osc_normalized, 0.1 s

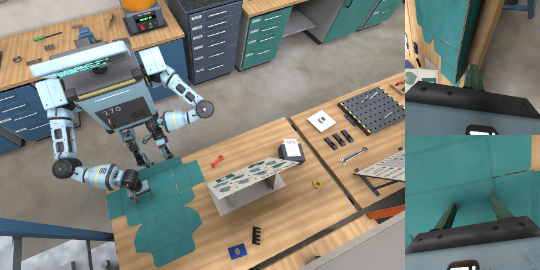R 516 -67 17, 26 1 -97, 2 -100 0, 76. L 336 124 59, 65 -2 -76, -76 -3 -65, 0. Base. Camera 885 180 1151, -47 16 -87, 39 92 -4

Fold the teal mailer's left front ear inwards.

[0.000, 0.000, 0.000, 0.000, 0.000, 0.000, -0.38, -0.018, 0.041, 0.004, -0.026, 0.100, -0.002, 1.00, 0.000, 0.000, 0.000]
